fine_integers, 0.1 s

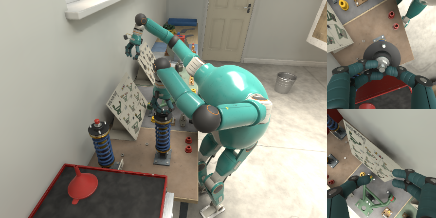R 382 -515 408, 36 6 -93, 17 -98 0, 42, tips 0 -30 129, 12 29 130, -12 29 130. L 407 -10 322, 0 0 -100, -46 89 0, 7, tips 0 16 129, 12 -14 132, -12 -4 127. Base. Camera 741 686 895, -36 -73 -58, -90 44 0
38186,-51486,40796,-30420,-2677,-5825,4211,0,-3040,12939,1152,2894,13031,-1152,2869,13025,40730,-1003,32176,7481,-30511,-41,744,0,1575,12929,1152,-1395,13166,-1151,-363,12743,0,0,0

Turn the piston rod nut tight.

38103,-51522,40822,-30413,-2675,-5839,4247,0,-3102,12938,1151,2979,12954,-1151,2960,12973,40429,-1214,32059,4053,-31149,-39,0,0,688,12423,1152,-225,12591,-1151,-273,12744,16,1,1
